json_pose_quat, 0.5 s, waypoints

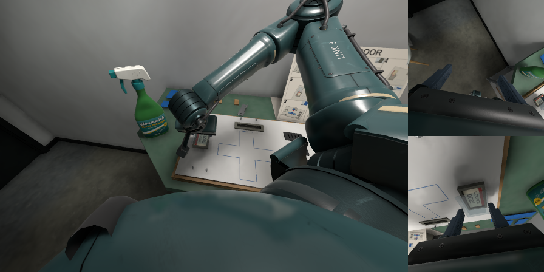R 375 -198 63, 35 -34 -87, 65 76 -4, 55. L 396 302 310, 46 7 -88, 14 -99 -1, 105. Base. Head -31 49. Camera 96 -40 418, 56 -34 -76, -52 -86 0
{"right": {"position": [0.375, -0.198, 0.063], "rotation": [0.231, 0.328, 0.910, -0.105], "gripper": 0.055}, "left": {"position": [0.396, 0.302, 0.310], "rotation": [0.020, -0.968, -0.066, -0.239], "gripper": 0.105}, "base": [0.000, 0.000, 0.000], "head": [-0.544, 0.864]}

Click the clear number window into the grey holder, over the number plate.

{"right": {"position": [0.380, -0.203, 0.043], "rotation": [0.231, 0.329, 0.910, -0.100], "gripper": 0.042}, "left": {"position": [0.396, 0.302, 0.309]}}
